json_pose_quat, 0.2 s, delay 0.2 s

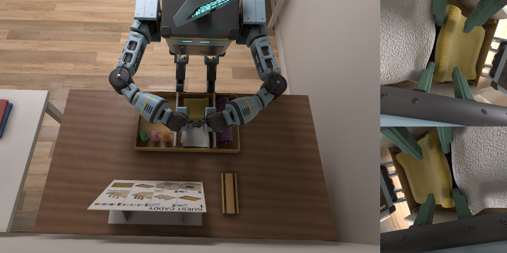R 464 -44 52, -51 22 -84, 86 1 -52, 34. L 462 41 52, -50 -23 -84, -86 -1 51, 34. Base. Camera 988 -26 1157, -39 0 -92, -3 100 1
{"right": {"position": [0.464, -0.044, 0.052], "rotation": [0.264, -0.695, -0.659, 0.113], "gripper": 0.034}, "left": {"position": [0.462, 0.041, 0.052], "rotation": [0.264, 0.702, -0.652, -0.110], "gripper": 0.034}, "base": [0.000, 0.000, 0.000]}

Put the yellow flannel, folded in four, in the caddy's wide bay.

{"right": {"position": [0.477, -0.044, 0.075], "rotation": [0.255, -0.697, -0.662, 0.106], "gripper": 0.040}, "left": {"position": [0.474, 0.042, 0.074], "rotation": [0.256, 0.704, -0.655, -0.104], "gripper": 0.040}}
